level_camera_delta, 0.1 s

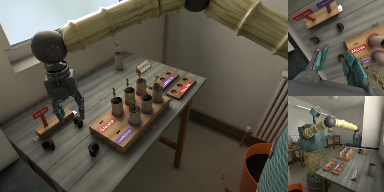R -241 452 479, 1 100 0, 97 -1 23, 52. Camera 1451, 0 62 78, 100 0 0

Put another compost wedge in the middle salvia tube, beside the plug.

R451528485500519501500
